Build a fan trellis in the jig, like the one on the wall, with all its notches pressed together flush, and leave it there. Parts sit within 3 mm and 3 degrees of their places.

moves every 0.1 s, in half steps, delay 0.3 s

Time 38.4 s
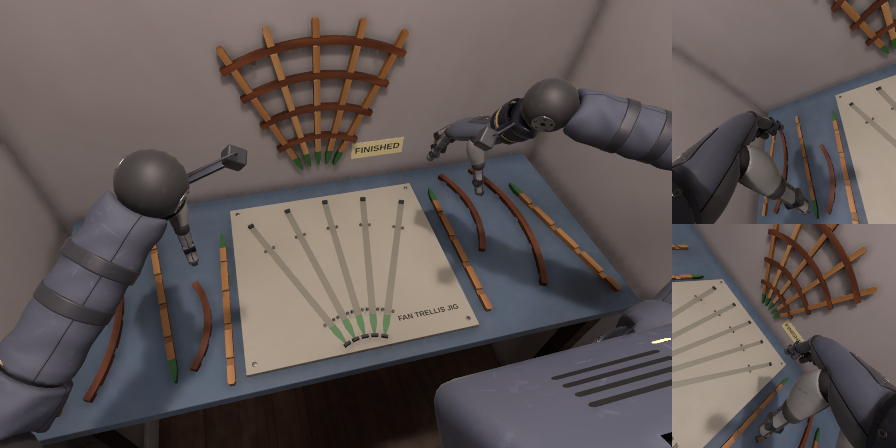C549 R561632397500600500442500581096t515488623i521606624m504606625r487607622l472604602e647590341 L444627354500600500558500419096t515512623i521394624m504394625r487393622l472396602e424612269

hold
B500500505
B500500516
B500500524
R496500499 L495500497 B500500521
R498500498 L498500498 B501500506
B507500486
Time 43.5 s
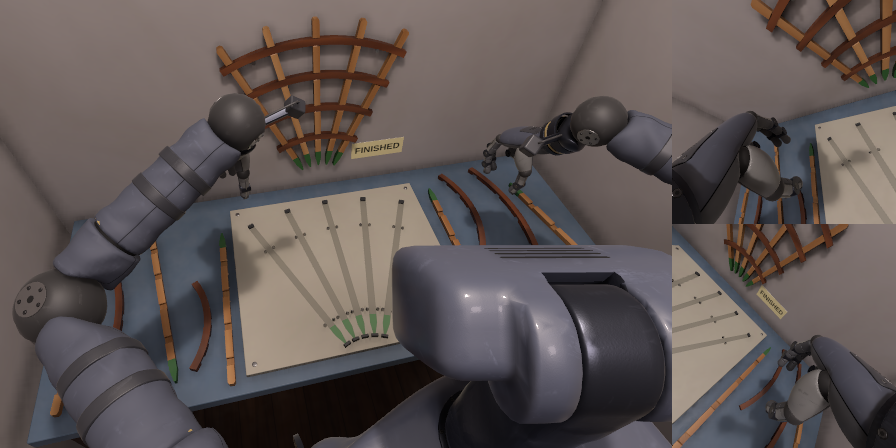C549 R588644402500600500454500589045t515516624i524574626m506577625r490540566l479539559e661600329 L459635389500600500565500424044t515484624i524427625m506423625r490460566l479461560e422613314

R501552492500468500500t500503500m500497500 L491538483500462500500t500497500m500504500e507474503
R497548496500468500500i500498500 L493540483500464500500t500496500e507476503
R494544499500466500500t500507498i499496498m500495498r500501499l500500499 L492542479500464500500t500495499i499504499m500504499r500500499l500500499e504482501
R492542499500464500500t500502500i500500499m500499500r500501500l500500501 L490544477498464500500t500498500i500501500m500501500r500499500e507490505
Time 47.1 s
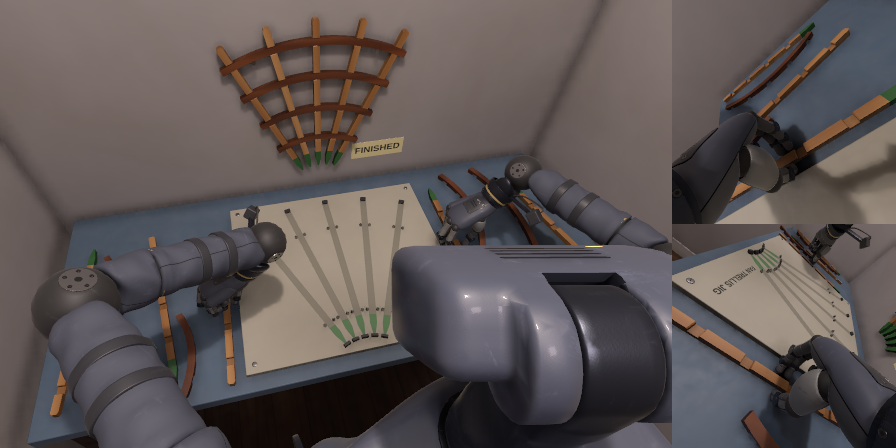C549 R579697406500600500402500479024t515527625i524566625m506566625r490540566l479539560e645644349 L448698365500600500598500522020t515470624i524435625m506435625r490460566l478461560e425617317

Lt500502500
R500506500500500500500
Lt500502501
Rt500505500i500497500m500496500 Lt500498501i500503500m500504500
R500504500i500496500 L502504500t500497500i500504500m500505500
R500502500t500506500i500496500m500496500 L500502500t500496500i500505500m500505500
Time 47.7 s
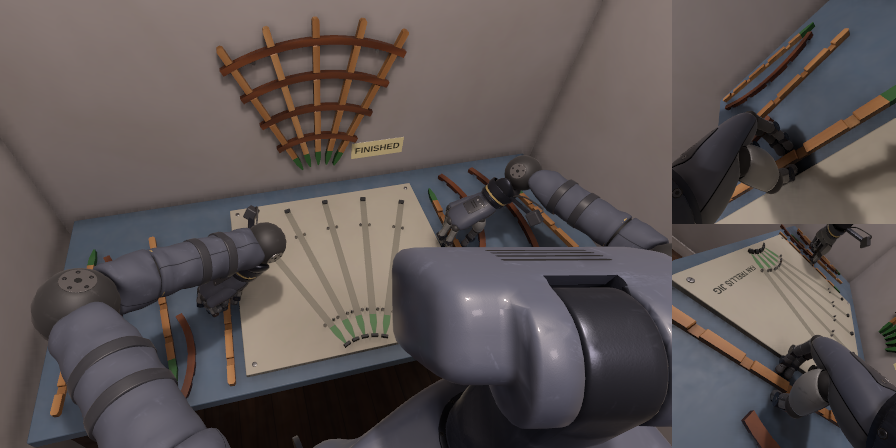C549 R579698406500600501402500479024t515527624i524566625m506566625r490540566l479539560e645644349 L448698365500600500598500522020t515470624i524436625m506436625r490460566l478461560e425617317

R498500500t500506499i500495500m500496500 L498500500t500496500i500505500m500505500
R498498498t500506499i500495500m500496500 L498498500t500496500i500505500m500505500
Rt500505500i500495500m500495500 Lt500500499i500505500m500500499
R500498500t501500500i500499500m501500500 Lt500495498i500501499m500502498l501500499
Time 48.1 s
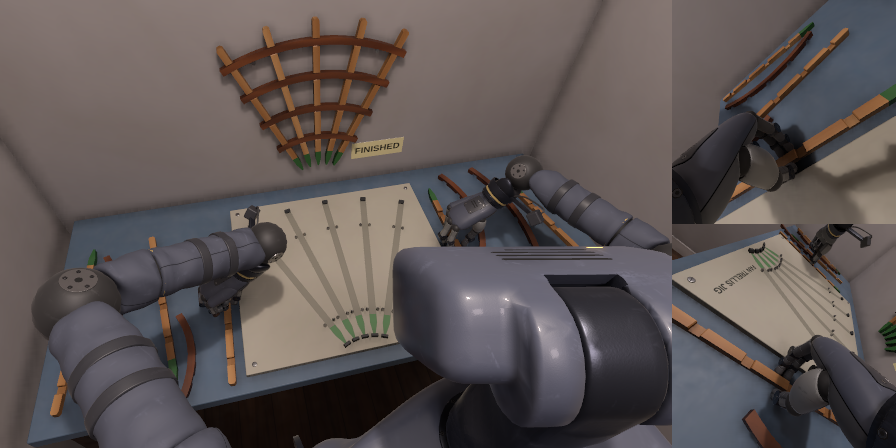C549 R579697406500600501402500479018t515530625i524562625m506563625r490540566l479539560e646643349 L448697365500600500598500522014t515468624i524439625m506440625r490460566l478461560e425617317

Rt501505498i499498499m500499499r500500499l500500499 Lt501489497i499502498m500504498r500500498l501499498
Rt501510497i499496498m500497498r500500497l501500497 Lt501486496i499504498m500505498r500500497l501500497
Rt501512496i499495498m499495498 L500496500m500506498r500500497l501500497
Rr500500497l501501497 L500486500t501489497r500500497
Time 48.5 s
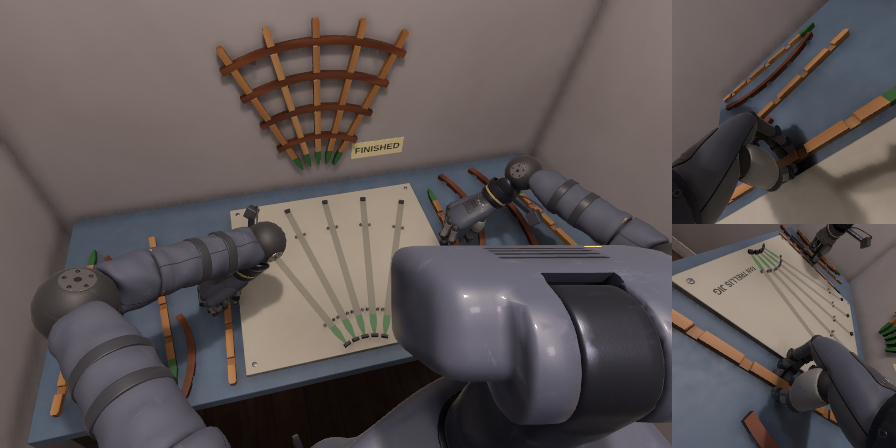C549 R579697406500600500402500479012t515533625i524559626m506559626r490540566l479539560e646643349 L448697365500600500598500522012t515469624i524443626m506442625r490460566l479461560e425617317

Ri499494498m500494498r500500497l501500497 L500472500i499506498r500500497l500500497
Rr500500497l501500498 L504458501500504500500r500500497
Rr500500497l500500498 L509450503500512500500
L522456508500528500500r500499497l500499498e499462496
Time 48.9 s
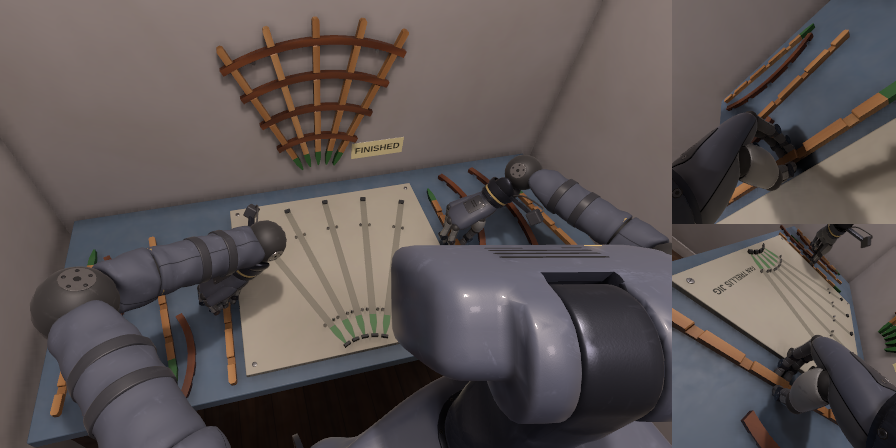C549 R579697406500600500402500479010t515535624i524559625m506560625r490540563l479539557e646643349 L448696365500600500598500522010t515466624i524442625m507442625r490460563l479461556e424616317

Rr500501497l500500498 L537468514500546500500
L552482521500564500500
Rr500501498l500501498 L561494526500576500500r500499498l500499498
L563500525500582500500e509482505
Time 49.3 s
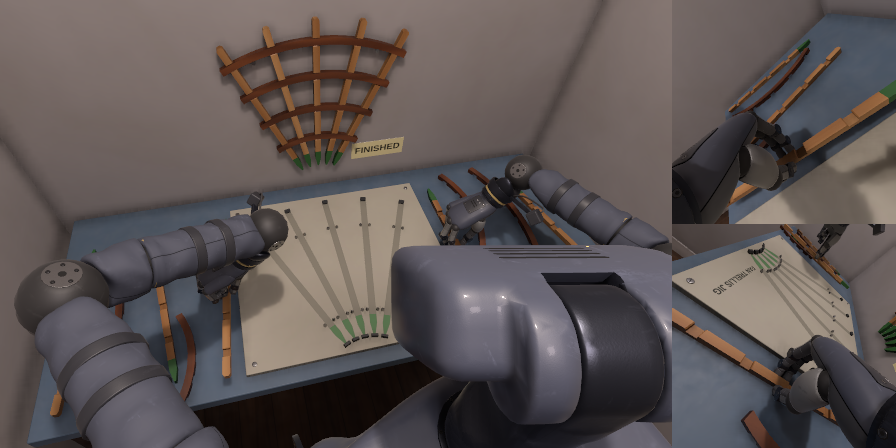C549 R579697406500600500402500479010t515534624i524559625m507559625r490540559l479539554e646644349 L451686367500600500600500506010t515467624i524442625m507442625r490460559l479460553e424608316

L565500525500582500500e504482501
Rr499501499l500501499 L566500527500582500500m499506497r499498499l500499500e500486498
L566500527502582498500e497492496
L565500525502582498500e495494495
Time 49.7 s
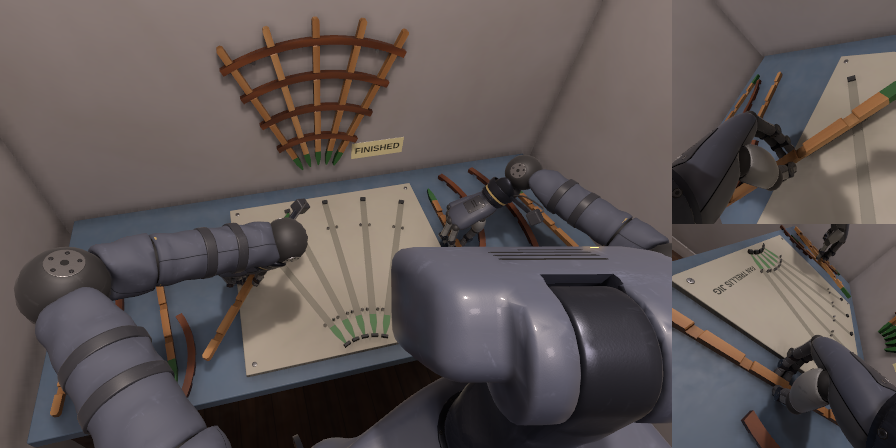C549 R579697406500600500402500479010t515534624i524559625m507559625r490541557l478540552e646644349 L463684372500600500590500457010t515467624i524442625m507442625r490459557l478459551e426606317

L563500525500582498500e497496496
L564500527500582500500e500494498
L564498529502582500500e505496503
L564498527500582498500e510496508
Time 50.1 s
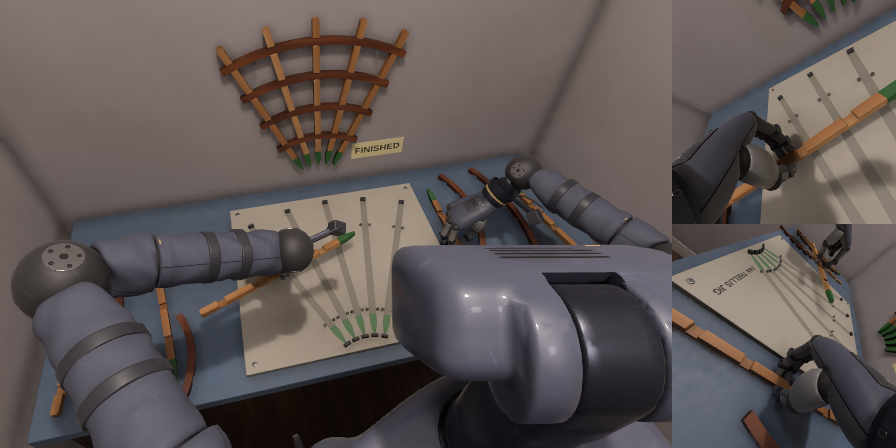C549 R579697406500600500402500479010t515534624i524559625m507559625r490542556l478541551e646643349 L480684378500600500540500408010t515467624i524442625m506442625r490457556l478458551e426603317

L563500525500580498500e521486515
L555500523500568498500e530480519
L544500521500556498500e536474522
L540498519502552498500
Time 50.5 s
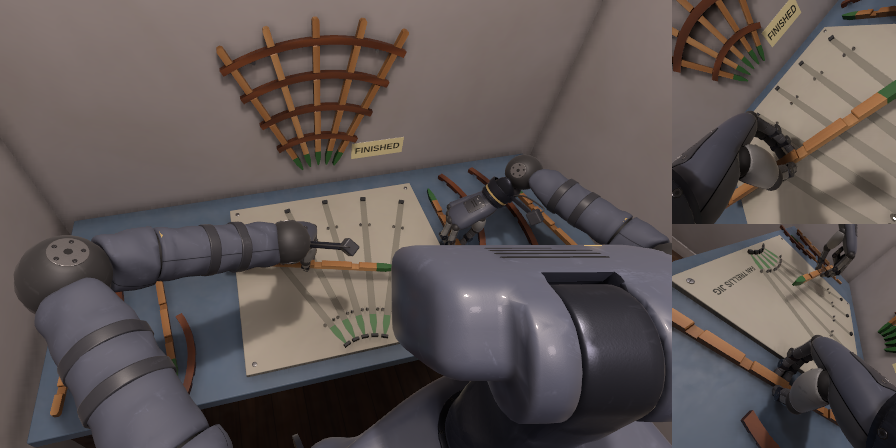C549 R579697406500600500402500479010t515534624i524559625m507559625r490542556l478541551e646644349 L494684384499600499477499403010t515467624i524442625m506442625r490457556l478458551e430601319

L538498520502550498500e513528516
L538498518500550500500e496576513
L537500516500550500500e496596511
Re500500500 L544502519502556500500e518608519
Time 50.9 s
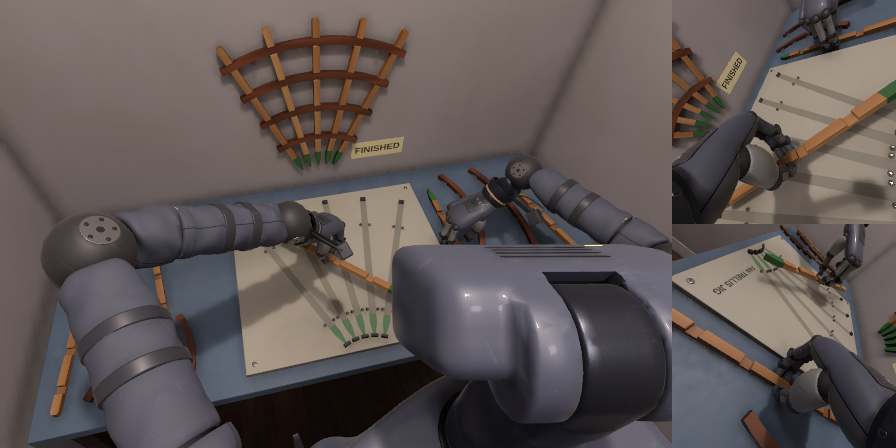C549 R579697406500600500402500479010t515534624i524559625m507559625r490542556l478541551e646644349 L505684388499600500438500422010t515467624i524442625m506442625r490457556l478458551e436600324

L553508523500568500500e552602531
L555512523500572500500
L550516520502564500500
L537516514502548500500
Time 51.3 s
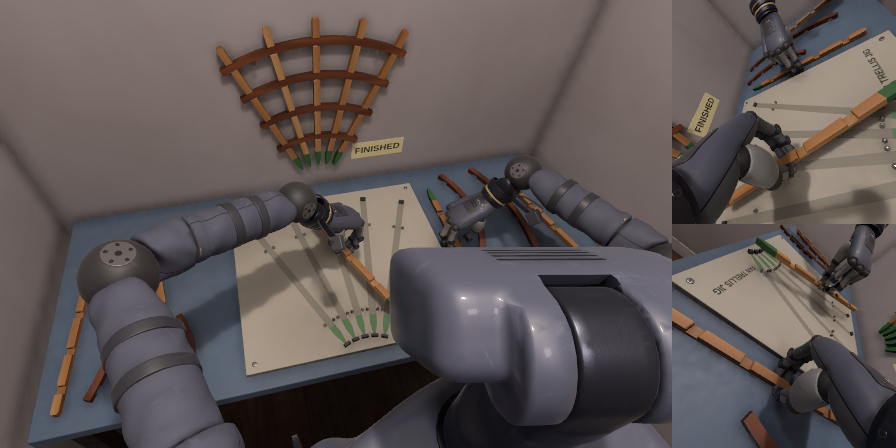C549 R579697406500600500402500479010t515534624i524559625m507559625r490542556l478541551e646644349 L513684392500600500415500448010t515467624i524442625m506442625r490457556l478458551e437617326

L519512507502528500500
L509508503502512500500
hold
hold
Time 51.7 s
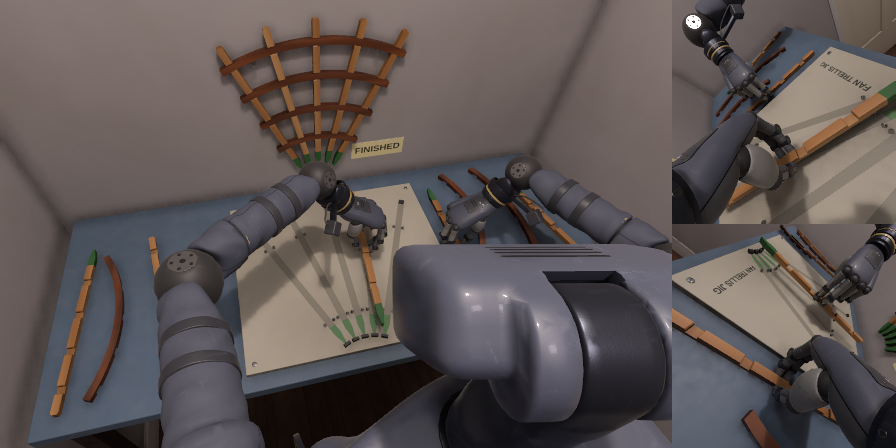C549 R579697406500600500402500479010t515534624i524559625m507559625r490542556l478541551e646643349 L524688396500600499400500494010t515467624i524442625m506442625r490457556l478458551e456630334

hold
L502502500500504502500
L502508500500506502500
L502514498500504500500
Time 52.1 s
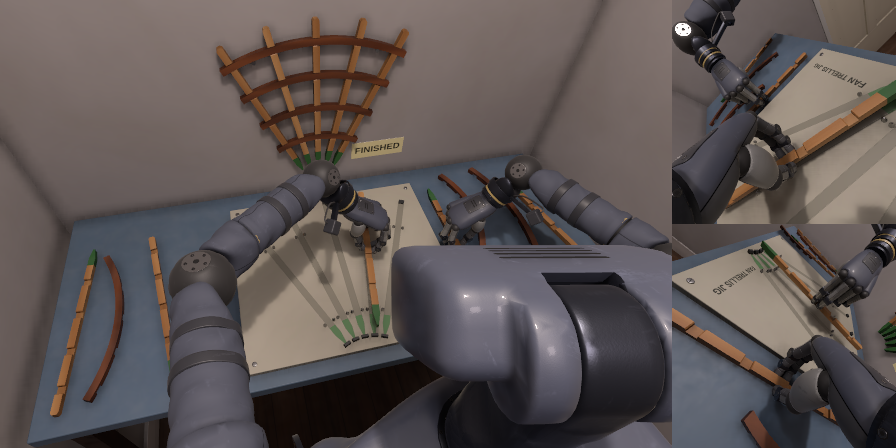C549 R579697406500600500402500479010t515534624i524559625m507559625r490542556l478541551e646643349 L525688396500600500400500497010t515467624i524442625m506442625r490457556l478458551e457631334

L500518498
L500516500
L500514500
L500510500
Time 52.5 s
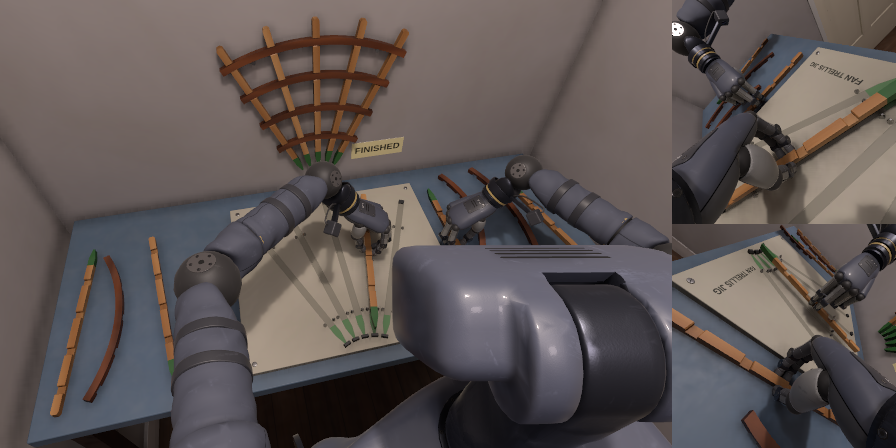C549 R579697406500600500402500479010t515534624i524559625m507559625r490542556l478541551e646643349 L525691396500600500400500500010t515467624i524442625m506442625r490457556l478458551e458632334

Rt501510497i499495499m499494497r500501499l500501500 L500508500t501491498i499504499m500504498
Lt500497499i500501499m500501499
Lt500501500i500499500m500499500
Lt500502500i500498500m500498500
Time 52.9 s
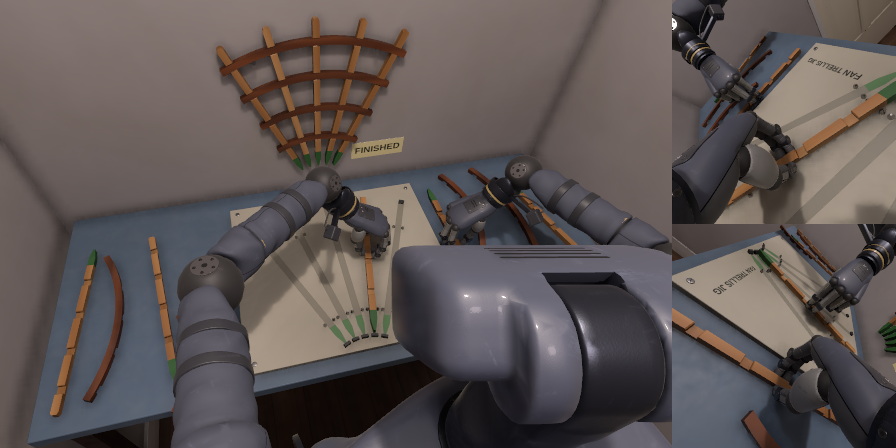C549 R579697406500600500402500479010t515534624i524559625m507559625r490542556l478542551e646643349 L525694396500600500400500500010t515467624i524442625m506442625r490457556l478458551e459634334

Lt500503500i500497500m500497500
Lt500504500i500496500m500496500
Li500494500m500494500r500500503l501502503
Lr500501504l500501503
Lr500502507l501502505
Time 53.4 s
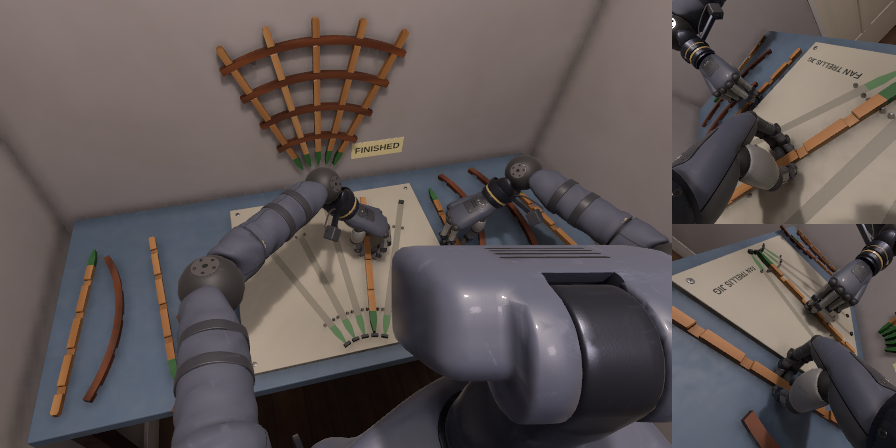C549 R579697406500600500402500479010t515534624i524559626m506559625r490543556l478542551e646643349 L525694396500600500400500500016t515470625i524439625m506439625r490457556l478458551e459634334

Ll500501503
Lr500499503
Lr500500502l500500502
Lr500500502
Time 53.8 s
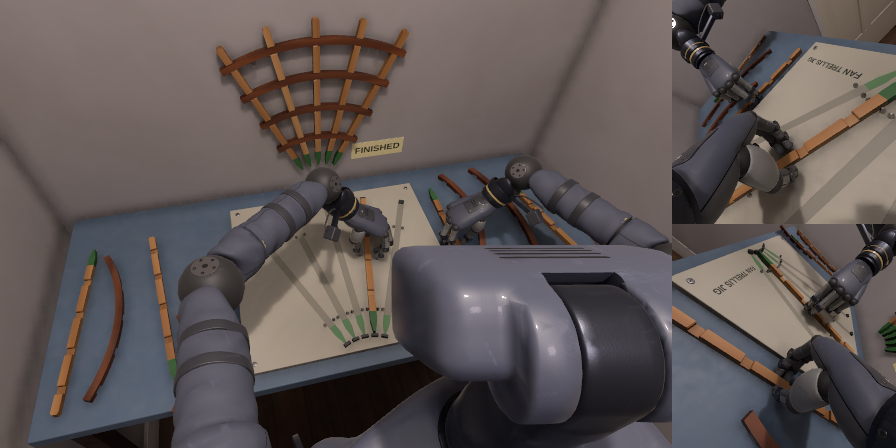C549 R579697406500600500402500479010t515534624i524559626m506559625r490543556l478542551e646643349 L525694396500600500400500500024t515472625i524434625m506434625r490459562l478460556e459634334

Ll501500502
Lr500501501
R500498500 L500498500l501500501
R500486500 L500490498
R498472500 L498478498
R494458501500504500500 L491468497e486476500
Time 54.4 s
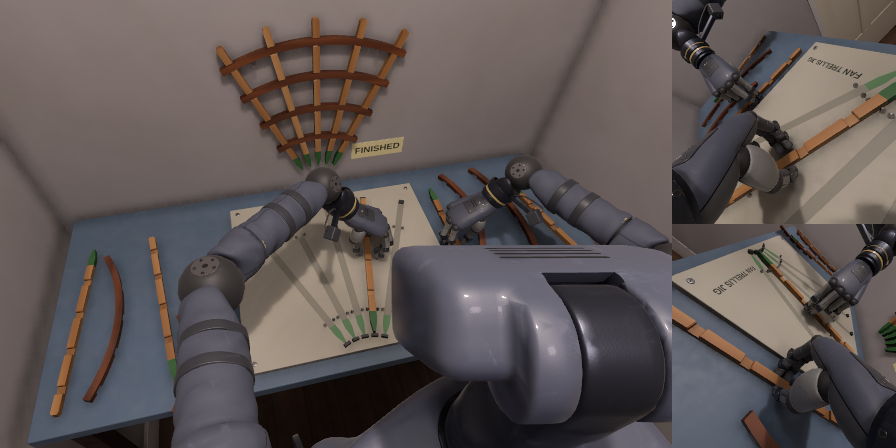C549 R579697406500600500402500479010t515534624i524559626m506559625r490543556l478542551e646643349 L525694396500600500400500500024t515473625i524434625m506434625r490460566l479461559e459634334

R488448502500512500500 L481462495
R470454505500528500500 L453466488500496500500
R449466511500546500500 L423474479500492500500
R431482514500564500500 L392486474500488500500e405490456
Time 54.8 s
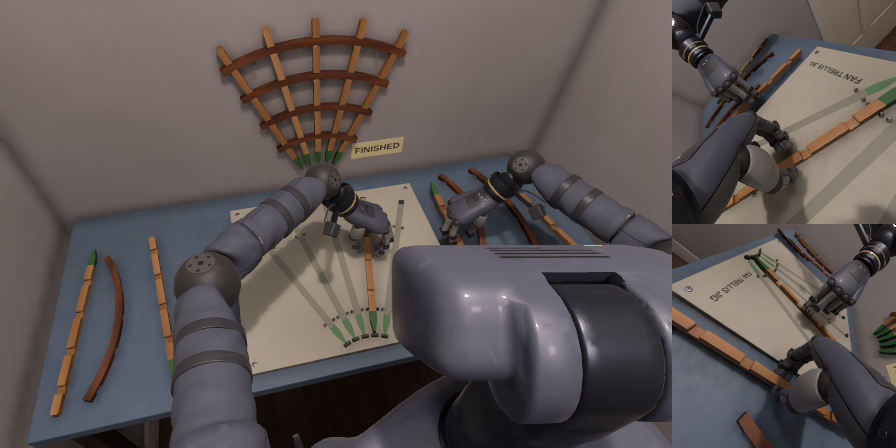C549 R578690406500600500402500481010t515534624i524559626m506559625r490543556l478542551e646641350 L524689396500600500400500500024t515473625i524434625m506434625r490460566l479461559e456630334

R419494514500576500500 L375496469500488498500e401494444
R419500512500580500500t500510497e474528515 L372500468498488498500e408496439
R424500509500578500500e458550517 L377500469498488500500e420496437
R426502505500580500500e443560524 L374500467500488502500e427498434
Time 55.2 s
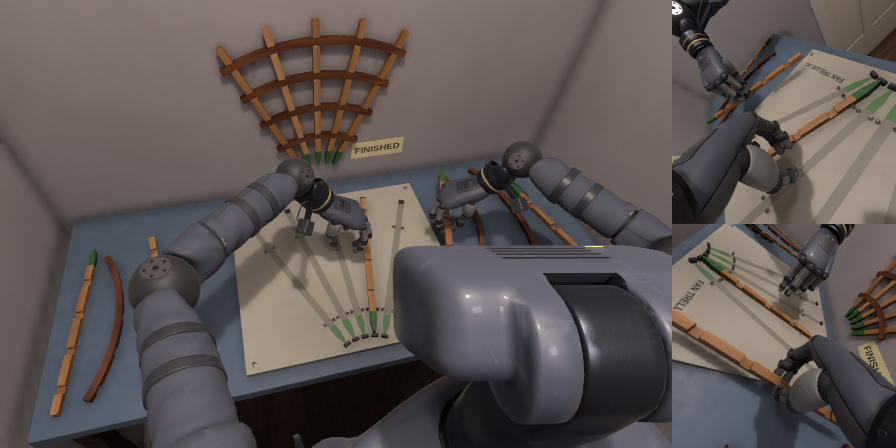C549 R566684409501600500402501521010t515534624i524559626m506559625r490543556l478542551e645641351 L505684391500600501400500493024t515473625i524434625m506434625r490460566l479461559e436628325

R425500503502584500500e426560531 L368500466500488500500e433498431
R427498501502586500500 L366502467498486500500e441496429
R428500496502588500500 L366502467498486500500e449496432
R431500490502588500500e377542540 L366500467498488500500e458498436
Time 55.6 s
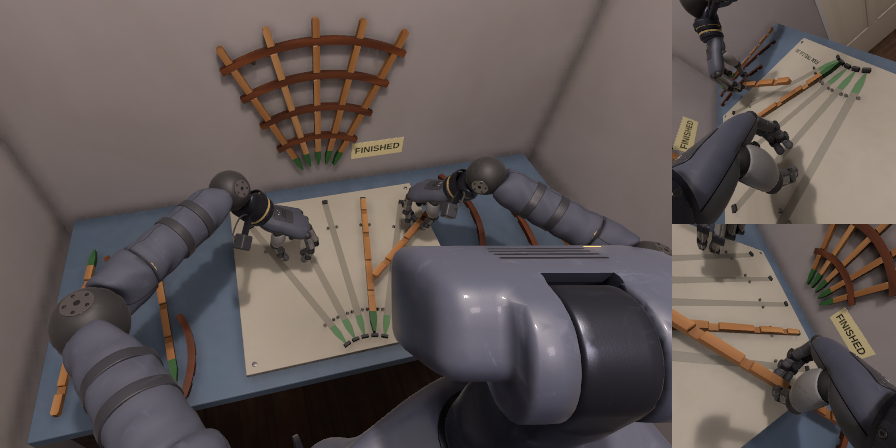C549 R552685410501600499426501567010t515534624i524559626m506559625r490543556l478542551e637650355 L480684385500600501401500485024t515473625i524434625m506434625r490460566l479461559e423627314

R435500487502586500500e368528533 L368498466500488500500e465498441
R447500485502574498500 L389504471500488500500e476500454
R461500485500556498500 L417508478500492500500e485500472
R467500486498546498500e436478528 L432508484498494502500
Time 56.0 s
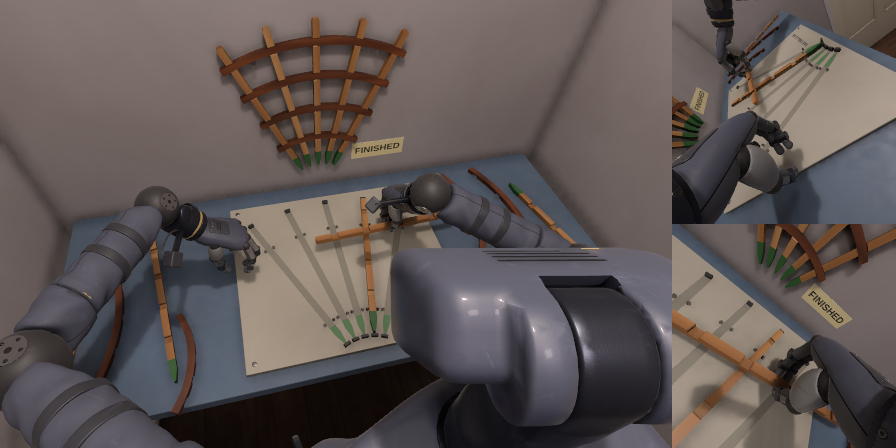C549 R534684410499600500491500600010t515534624i524559626m506559625r490543556l478542551e607663365 L447684377500600500403500474024t515473625i524434625m506434625r490460566l479461559e409626295

R469502485498544498500e463412557 L436508485498494502500
R471500485500548500500e465368569 L441512486500494500500
R473500482500552500500e453368557 L443520486500494500500
R471500483498556500500e433390536 L445522485500494500500
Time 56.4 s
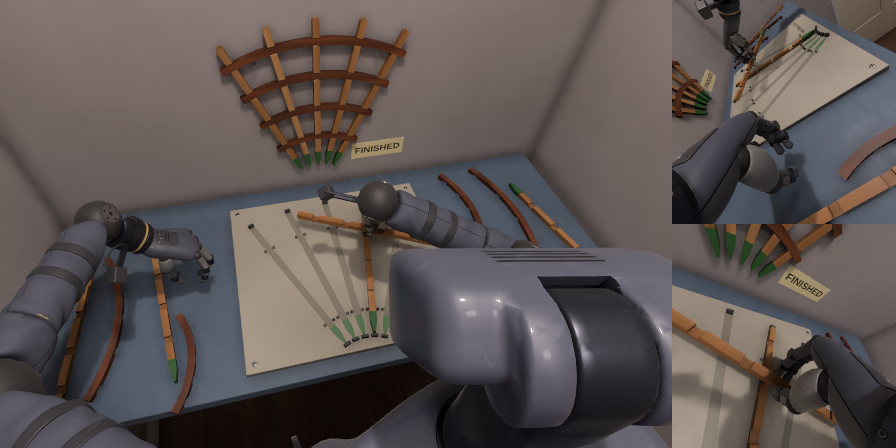C549 R524684406500600500533500594010t515534624i524559626m506559625r490543556l478542551e592656372 L428685372500600500405500468024t515473625i524434625m506434625r490460566l479461559e406626290

R465502476498564500500e412410518 L457520489
R462506466498576500500e401424503 L475518494500498502500
R463510464500576500500e409450492 L489512496500498502500
R468514467500564500500e429476486
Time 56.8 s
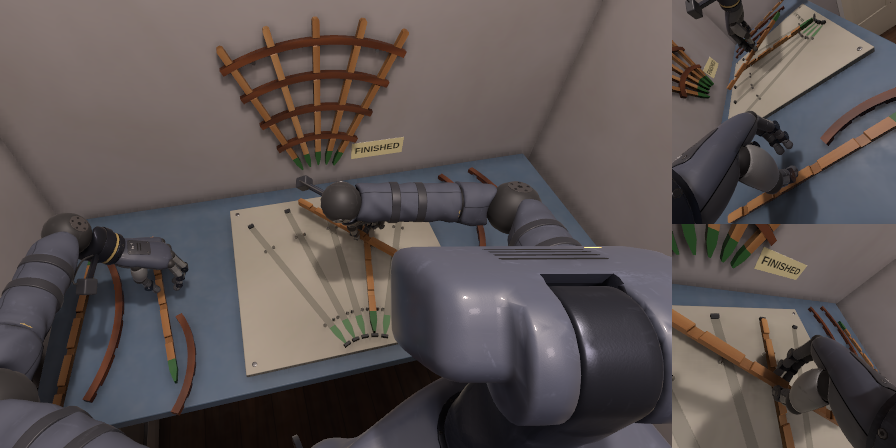C549 R519684403500600500564500577010t515534624i524559626m506559625r490543556l478542551e583636380 L416689369500600500407500464024t515473625i524434625m506434625r490460566l479461559e406628288

R479514475498544500500e451490488
R492512487498524500500e479496494
R499508496e489498498
hold
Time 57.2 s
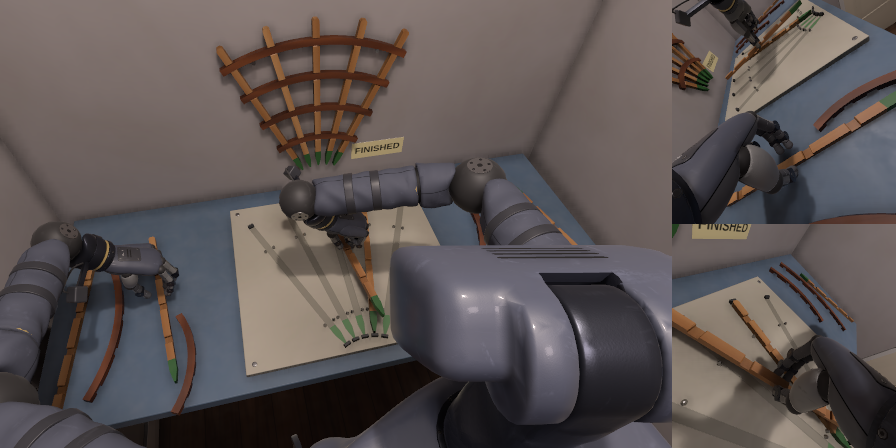C549 R510687395500600501596499530010t515534624i524559626m506559625r490543556l478542551e562624379 L412692368500600500407500463024t515473625i524434625m506434625r490460566l479461559e406628288

hold
hold
R502504498 L500508502
R501508496e498494500 L500516502
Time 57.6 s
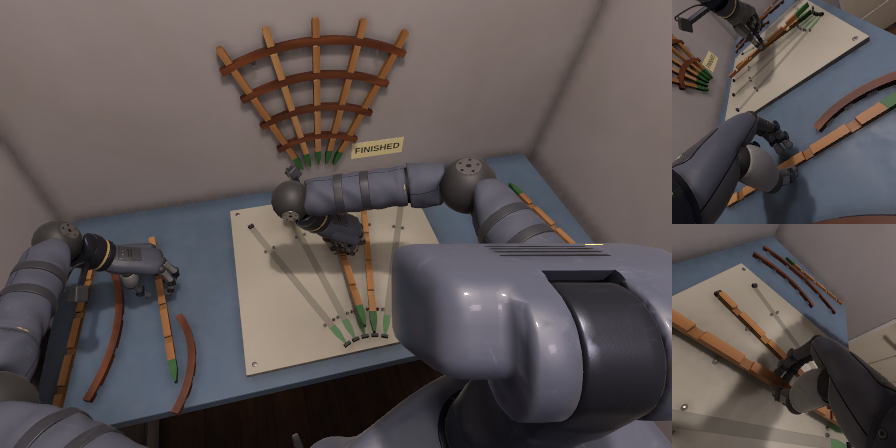C549 R510688394500600500597499523010t515534624i524559626m506559625r490543556l478542551e561623378 L413692368500600500407500463024t515473625i524434625m506434625r490460566l479461559e406628288

R502514498e498490500 L500520500
R500516500e494494499 L500520500t500495500i500504500m500503500
R500516500e498500498 L500514500m500504500
R500512500t499510497i500494497m500495498 L502508500t500495500i500505500m500504500
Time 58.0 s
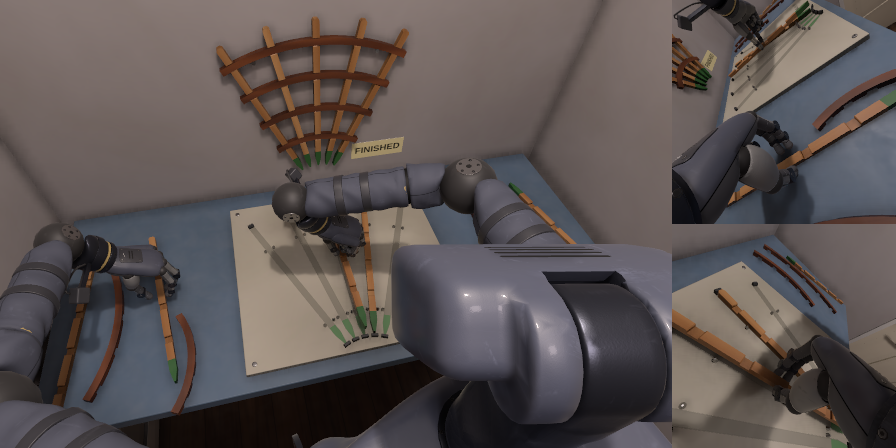C549 R510690394500600500597500523010t515534624i524559626m506559625r490543556l478542551e561623379 L413694369500600500407500463024t515473625i524434625m506434625r490460566l479461559e406629288

R502512500 L502504500t500495500i500505500m500504500
R500508500t500507498i499496499m500497499 Lt500495500i500505500m500504500
R500504500t500503499i499499500m500499499 Lt499500500m500504500
Rt500499500i499501501m500501500 Lt500497499i499502500m500501500
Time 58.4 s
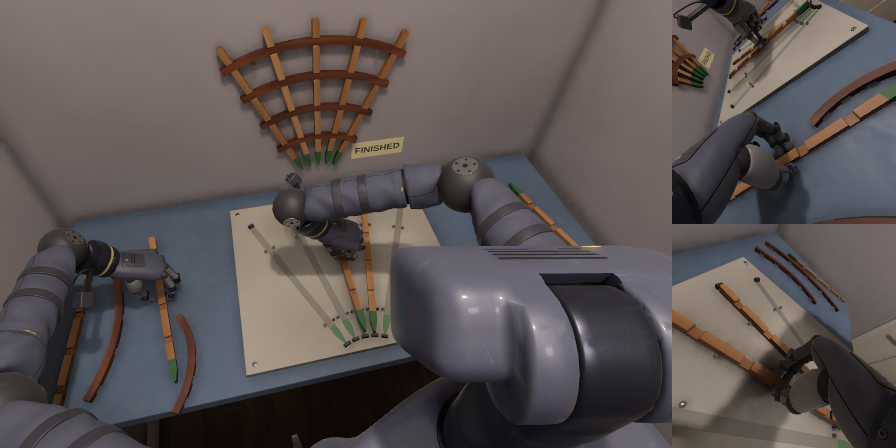C549 R510693394500600500597500523010t514534624i524558625m506559625r490543556l478542551e560623378 L413697369500600500407500463014t515467625i524439625m506438625r490460566l479461559e407631289

R500498500t500498500i500502500m500502500 Lt500492497i499503499m500501499r500500499l500500499
Rt500497500i500503500m500503500 Lt501487496i499504498m500503498r500500497l500500497
Rt500496500i500504500m500504500 Lt501487496i499505498m500504498
Rt500496500i500505500m500505500r500498504l501498503 Li499506498m499505498r500500497l501499497
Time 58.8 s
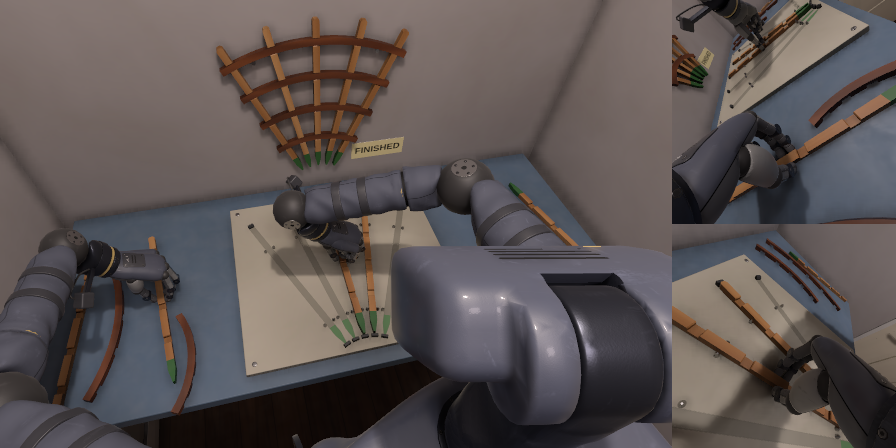C549 R510694394500600500597500523012t515533624i524560626m506560625r490543556l478542551e559624378 L413697369500600500407500463012t515467625i524441626m506440625r490460566l479461559e407631289

Rr500499503l501497504 Lr500500497
Rr500499506l500499503 Ll501499498
Rt501499500r500499504l500500502 Lr500500497l500500498
hold
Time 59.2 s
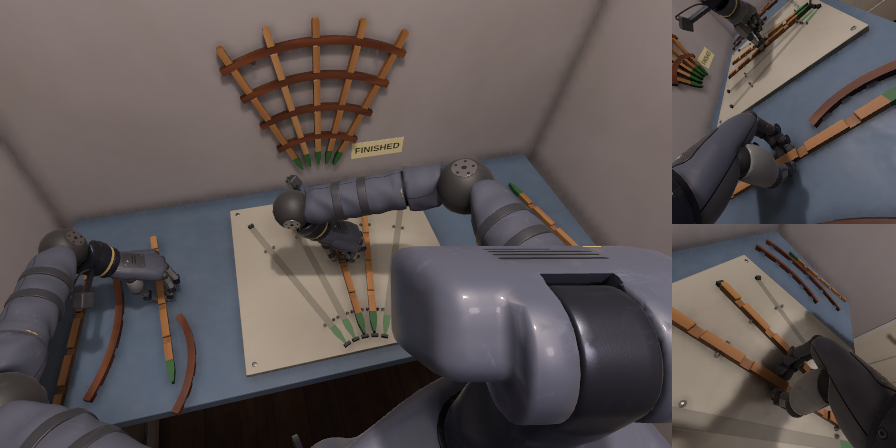C549 R510694394500600500597500523020t514529624i524564626m506564625r490542557l478542552e559624378 L413697369500600500407500463010t515465624i524440625m506440625r490460563l479460556e407631289

Rr500500502l501500502 Lr500499497l500500498
Rr500500502
Rr500500502l500500502
Rr500500502l500500502 Lt501489497r500499499l500499499
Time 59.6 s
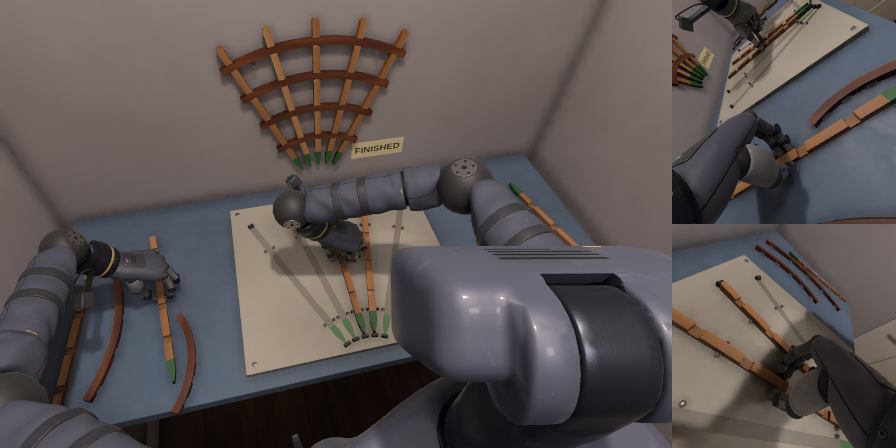C549 R510694394500600500597500523024t515527624i524566626m506566625r490540562l478540555e559623378 L413697369500600500407500463010t515465624i524440625m506440625r490460559l479460553e407631289

Rr500500502 L500498500
R500490500 L500486500
R502478500l501500501e500476502 L502472500i499507498m500506498r500499499
R508468501e509460505 L508458501
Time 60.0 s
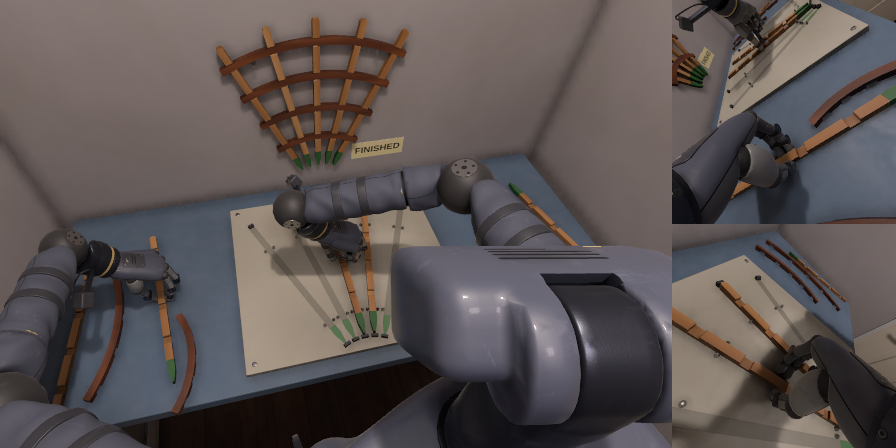C549 R510694394500600500597500523024t515527624i524566626m506566625r490540565l478540558e559623378 L413697369500600500407500463010t515465624i524440626m506440625r490459557l478459551e407631289

R518462501l500499501e515448505 L519450503500498500500e495494493
R546466506500498500500l500499501e538442510 L548454510500494498500e494480491
R573476513500494500500e565440513 L580466514500490500500
R602488516500494500500e588450513 L609482519498488500500
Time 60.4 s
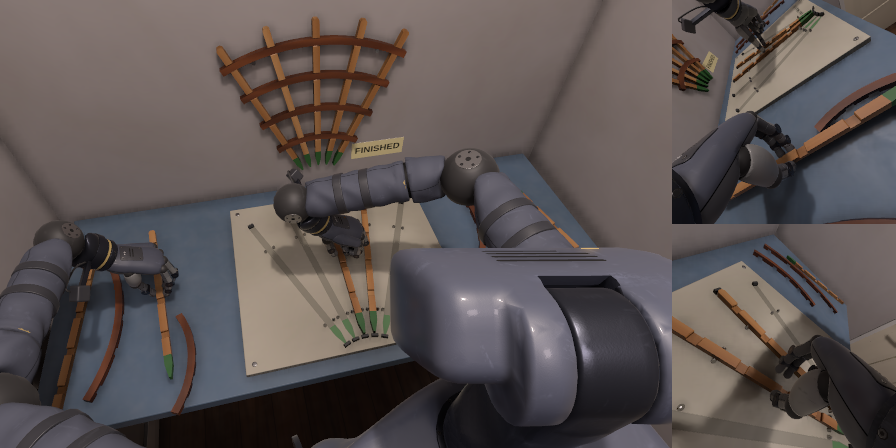C549 R512688394500600500597500523024t515527624i524566626m506566625r490540566l479540559e561616379 L415689369500600500407500462010t515465625i524441626m506440625r490458556l478459551e406629287

R621494519500494500500 L628492526500486500500
R627500520498492500500 L637498527500486500500
R628500522498492500500 L639500526500486500500e517496540
R628500522500492498500 L637504527500484498500e523488551
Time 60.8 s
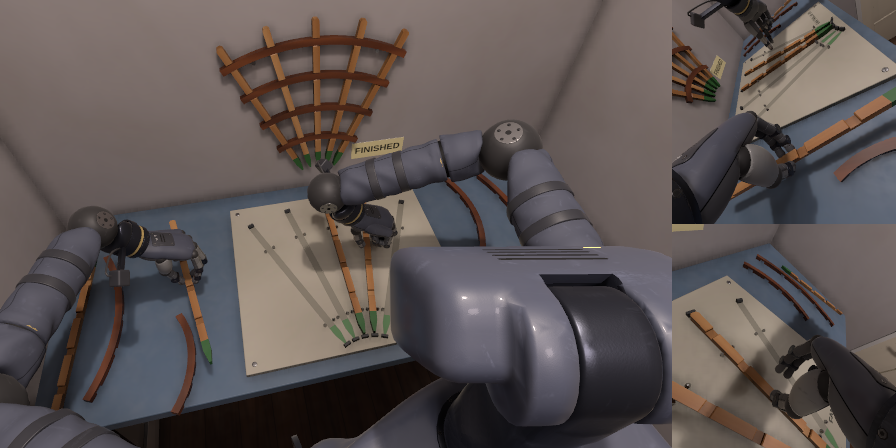C549 R529684397500600501596500527024t515527624i524566626m506566625r490540566l478539560e573606381 L433684372500600500411500455010t515465625i524441626m506440625r490458556l478459551e405625287

R627500520500494498500 L632508525502484498500
R627500520500494500500 L615512520502488500500
R627500520500494500500 L592514516500490500500
R627500520500496498500 L559514510500492498500
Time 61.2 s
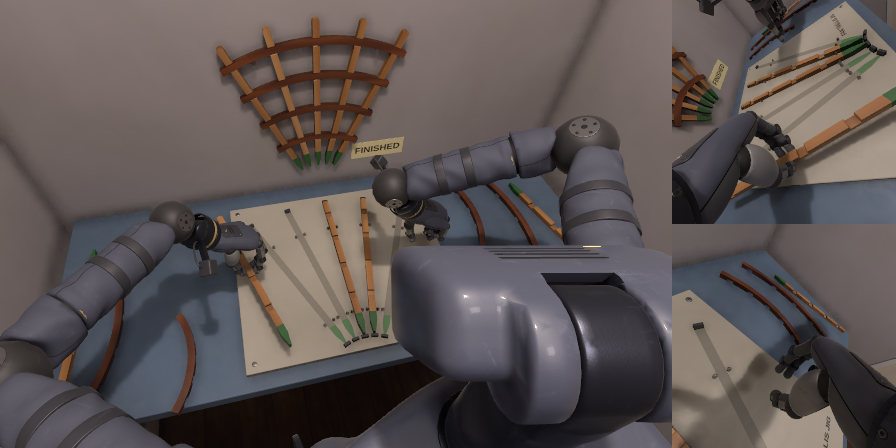C549 R561684402500600500594500533024t515527624i524566626m506566625r490540566l478539560e608603378 L467685379500600500417500444010t515465625i524441626m506440625r490458556l478459551e411624299

R625500521502496498500 L527512505
R625498519502496500500e605530427
R627498518500496500500
R629500520500496498500 L500498498
